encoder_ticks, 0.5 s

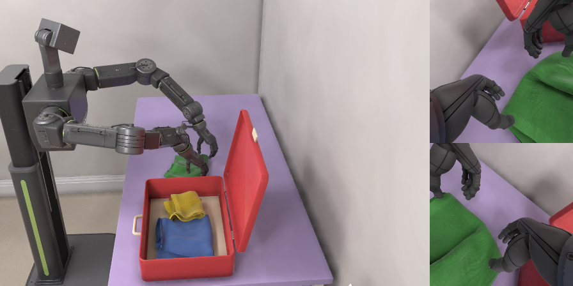R joints 95 25 -117 91 61 -54 87, 579 -64 54, -12 10 -99, 99 -6 -13, 42, tips 12 12 105, 18 67 105, 3 66 105, -11 67 102, -24 68 92. L joints 94 23 -118 73 96 -35 22, 623 74 55, -15 -2 -99, -86 50 12, 41, tips 13 -13 105, 17 -66 106, 3 -66 105, -11 -66 102, -23 -68 92. Torso joints 652. Base. Camera 569 -1602 1097, 5 86 -51, 100 -6 0
3123,2330,721,3085,2747,1436,3036,42,12,12,105,18,67,105,3,66,105,-11,67,102,-24,68,92,3116,2315,701,2877,3136,1645,2295,41,13,-13,105,17,-66,106,3,-66,105,-11,-66,102,-23,-68,92,652,0,0,2048

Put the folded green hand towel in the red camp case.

3091,2318,716,3057,2716,1453,3045,42,12,12,105,18,66,105,3,66,105,-11,67,102,-23,68,92,3079,2299,704,2842,3129,1662,2284,41,13,-13,105,17,-66,106,3,-67,105,-11,-66,102,-23,-68,92,652,0,0,2048
